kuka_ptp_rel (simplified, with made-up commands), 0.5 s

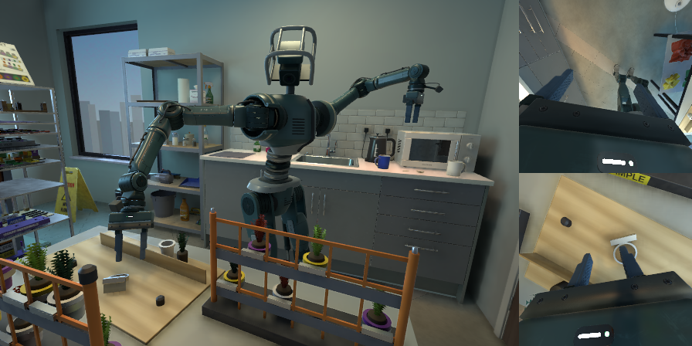R joints 87 131 -130 82 120 -26 -37, 58 -715 92, 37 -23 -90, -54 -84 -1, 50. L joints -21 124 33 89 122 -97 18, 419 405 485, 0 0 -100, 0 -100 0, 110. Torso joints 484. Base. Camera 760 -928 482, -68 70 -22, 71 70 3

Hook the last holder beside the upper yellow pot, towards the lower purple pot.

R: PTP_REL {A1 5.38, A2 2.18, A3 -1.37, A4 -4.03, A5 0.94, A6 -3.06, A7 -6.57}
